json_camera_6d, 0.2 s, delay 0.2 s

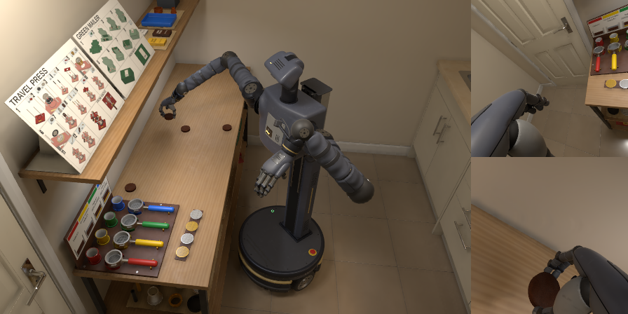R -401 -249 2318, 0 75 66, -96 -19 22, 50, tips 15 12 125, 24 77 125, 6 78 125, -10 41 58, -21 39 53. L 123 91 1341, 1 75 66, 83 -37 41, 96, tips 15 12 123, 21 -106 124, 4 -106 125, -13 -107 122, -28 -104 102. Base. Camera 1440, -1 -75 -66
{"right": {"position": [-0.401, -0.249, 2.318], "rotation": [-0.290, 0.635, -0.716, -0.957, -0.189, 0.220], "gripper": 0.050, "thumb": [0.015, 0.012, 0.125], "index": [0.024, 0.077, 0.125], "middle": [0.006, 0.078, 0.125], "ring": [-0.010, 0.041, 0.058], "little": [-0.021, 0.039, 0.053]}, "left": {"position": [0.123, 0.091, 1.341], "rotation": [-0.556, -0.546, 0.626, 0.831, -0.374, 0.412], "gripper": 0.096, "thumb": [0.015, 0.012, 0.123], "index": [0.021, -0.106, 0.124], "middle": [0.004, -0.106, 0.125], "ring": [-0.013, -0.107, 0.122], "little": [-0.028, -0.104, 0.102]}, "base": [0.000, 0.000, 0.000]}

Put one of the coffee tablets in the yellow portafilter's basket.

{"right": {"position": [-0.387, -0.254, 2.316], "rotation": [-0.290, 0.634, -0.717, -0.957, -0.187, 0.222], "gripper": 0.035, "thumb": [0.016, 0.024, 0.124], "index": [0.023, 0.070, 0.125], "middle": [0.006, 0.072, 0.124], "ring": [-0.011, 0.042, 0.056], "little": [-0.021, 0.041, 0.051]}, "left": {"position": [0.122, 0.090, 1.341], "rotation": [-0.556, -0.546, 0.626, 0.831, -0.374, 0.412], "gripper": 0.096, "thumb": [0.015, 0.012, 0.123], "index": [0.021, -0.106, 0.124], "middle": [0.004, -0.106, 0.125], "ring": [-0.013, -0.107, 0.122], "little": [-0.028, -0.104, 0.102]}, "base": [0.000, 0.000, 0.000]}
